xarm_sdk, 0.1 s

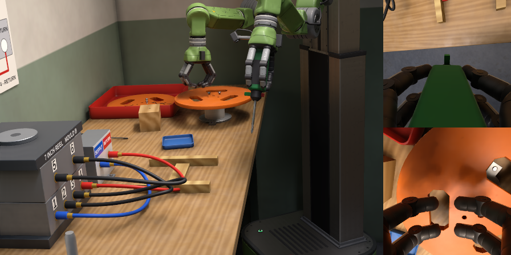R 401 -55 119, 11 7 -99, -99 -2 -11, 17, tips 19 -17 131, 18 16 131, -18 16 131, -18 -16 131. L 443 524 251, 31 28 -91, -56 -72 -42, 35, tips 19 25 146, 18 -26 146, -18 -25 146, -18 24 146. Base. Camera 1111 1886 617, -31 -90 -30, -93 35 -7
right.set_servo_cartesian([401.1, -55.1, 118.8, -173.6, 4.1, -88.2])
right.set_gripper_position(112)
right.move_thumb(19.0, -16.5, 131.1)
right.move_index(18.4, 16.0, 131.1)
right.move_middle(-18.4, 15.8, 130.7)
right.move_ring(-18.4, -15.8, 130.7)
left.set_servo_cartesian([443.4, 523.9, 250.6, -155.2, -3.8, -39.8])
left.set_gripper_position(234)
left.move_thumb(18.7, 24.7, 145.9)
left.move_index(18.4, -26.0, 145.9)
left.move_middle(-18.4, -24.9, 145.8)
left.move_ring(-18.4, 23.7, 145.8)
base.move(0.0, 0.0, 0.0)

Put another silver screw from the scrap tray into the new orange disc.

right.set_servo_cartesian([444.6, -83.9, 123.9, -169.7, 5.1, -95.4])
right.set_gripper_position(114)
right.move_thumb(19.0, -16.9, 131.1)
right.move_index(18.4, 16.1, 131.1)
right.move_middle(-18.4, 15.9, 130.7)
right.move_ring(-18.4, -15.3, 130.9)
left.set_servo_cartesian([442.9, 523.5, 251.8, -155.2, -3.8, -39.8])
left.set_gripper_position(136)
left.move_thumb(17.9, -11.1, 128.1)
left.move_index(22.4, 23.0, 116.9)
left.move_middle(-14.4, 23.1, 116.8)
left.move_ring(-14.4, -23.3, 116.8)
base.move(-0.1, 0.0, 0.0)
